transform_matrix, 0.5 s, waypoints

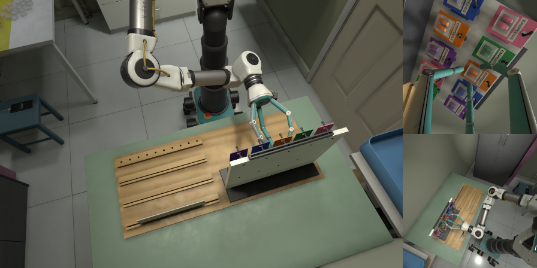R 579 99 199, 98 13 -17, 17 1 99, 51, tips 0 -25 199, 31 18 199, -31 18 199. Base. Camera 851 -149 889, -44 3 -90, 13 99 -4
matrix: -0.129 0.171 0.977 0.579 0.992 0.015 0.129 0.099 0.008 0.985 -0.172 0.199; gripper: 0.051; thumb: 0.000 -0.025 0.199; index: 0.031 0.018 0.199; middle: -0.031 0.018 0.199
base: 0.000 0.000 0.000

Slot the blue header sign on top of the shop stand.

matrix: -0.131 0.262 0.956 0.530 0.991 0.030 0.127 0.088 0.005 0.965 -0.263 0.197; gripper: 0.053; thumb: 0.000 -0.033 0.199; index: 0.029 0.017 0.199; middle: -0.029 0.017 0.199
